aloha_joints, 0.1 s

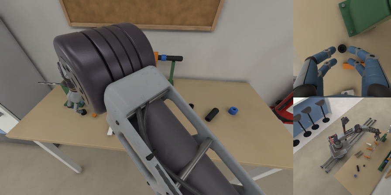R joints -72 56 64 8 45 63, 503 755 70, -2 27 -96, 100 8 0, 29, tips 18 -23 147, 18 23 147, -18 23 147, -18 -23 147. Torso joints 386. Base. Head 30 44. Camera 292 230 561, 63 35 -69, 49 -87 0
[-1.264, 0.984, 1.117, 0.148, 0.789, 1.094, 0.23, 0.018, -0.023, 0.147, 0.018, 0.023, 0.147, -0.018, 0.023, 0.147, -0.018, -0.023, 0.147, 0.386, 0.000, 0.000, 0.000, 0.515, 0.767]

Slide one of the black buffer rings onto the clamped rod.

[-1.266, 1.014, 1.100, 0.149, 0.774, 1.094, 0.23, 0.018, -0.023, 0.147, 0.018, 0.023, 0.147, -0.018, 0.023, 0.147, -0.018, -0.023, 0.147, 0.386, 0.000, 0.000, 0.000, 0.515, 0.767]
